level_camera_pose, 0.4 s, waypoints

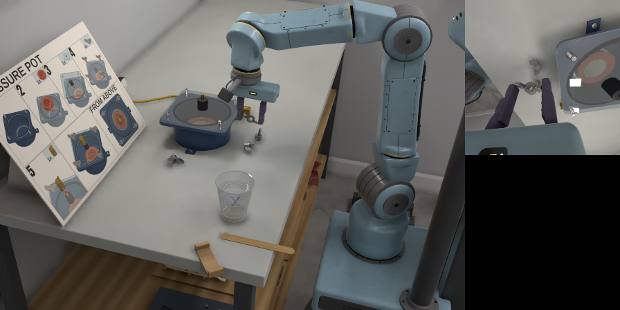R 42 633 1138, -4 100 -4, -96 -3 29, 40. Camera 732, 2 55 84, 100 -3 0
R511658535496600496404497529040

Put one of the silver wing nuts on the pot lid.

R507655551472583451411497545031
